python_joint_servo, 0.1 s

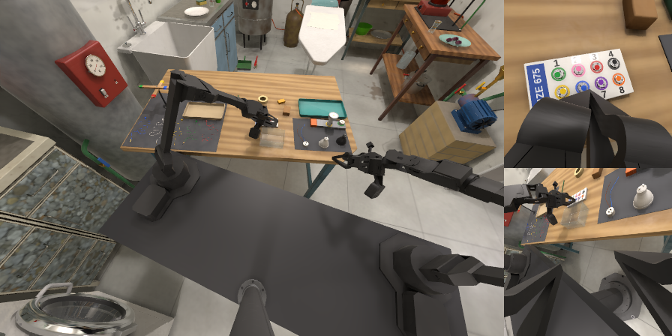R joints 46 -12 133 53 19 149, 301 -147 180, 31 69 -65, 60 -67 -43, 66. L joints 35 31 97 -33 26 -127, 529 206 24, 52 -7 -85, -13 -99 0, 0. Camera -144 25 691, 48 19 -85, 37 -93 0
right.servo_j([0.796, -0.209, 2.315, 0.932, 0.333, 2.608])
right.gripper.move(0.066)
left.servo_j([0.603, 0.547, 1.701, -0.572, 0.459, -2.211])
left.gripper.move(0.000)

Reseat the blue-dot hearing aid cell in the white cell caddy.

left.servo_j([0.603, 0.543, 1.691, -0.551, 0.484, -2.235])
left.gripper.move(0.030)
